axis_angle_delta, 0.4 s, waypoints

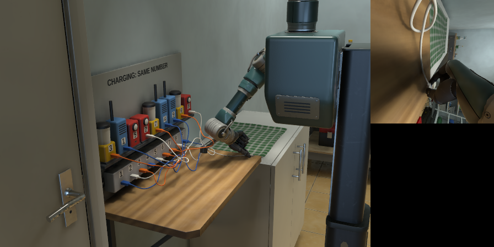R 328 -448 12, -66 -30 -69, 41 -91 1, 2, tips 15 35 124, 16 59 124, 7 45 64, -10 42 57, -22 41 52. Base. Camera -146 1043 625, 43 -85 -29, -90 -44 -3

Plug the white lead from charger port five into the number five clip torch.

position: -0.1 0.1 2.3; rotation: 0.71 -0.70 -0.09 1.0; gripper: 0.0; thumb: 0.2 1.2 -0.4; index: 0.2 -1.2 -0.4; middle: 0.0 0.0 -0.1; ring: 0.0 0.0 0.0; little: 0.1 0.0 -0.1
base: 0.0 0.0 0.0
